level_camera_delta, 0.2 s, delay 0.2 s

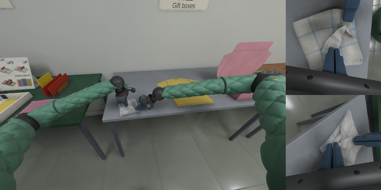R -43 526 495, -71 70 4, -70 -71 8, 2. L -125 511 520, 15 98 9, -17 12 -98, 1. Base. Camera 551, 0 63 78, 100 0 0

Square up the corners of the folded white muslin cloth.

R500500500500500500498 L497498493510505497499 B500500500
